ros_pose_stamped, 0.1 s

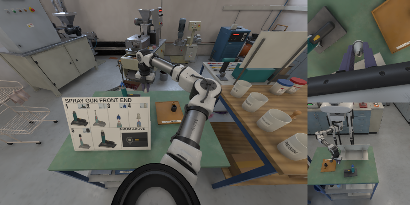R 809 81 160, -1 0 -100, -23 -97 0, 20. Base. Camera 251 3 594, 71 3 -71, 4 -100 0
pose: {position: {x: 0.8086, y: 0.0807, z: 0.1603}, orientation: {x: -0.993, y: 0.118, z: 0.007, w: 0.001}}
gripper: {position: 0.0199}
base: {forward: 0.0000, left: 0.0000, turn_left: 0.000}

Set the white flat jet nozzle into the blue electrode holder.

pose: {position: {x: 0.8197, y: 0.1252, z: 0.1863}, orientation: {x: -0.981, y: 0.195, z: 0.007, w: 0.002}}
gripper: {position: 0.0004}
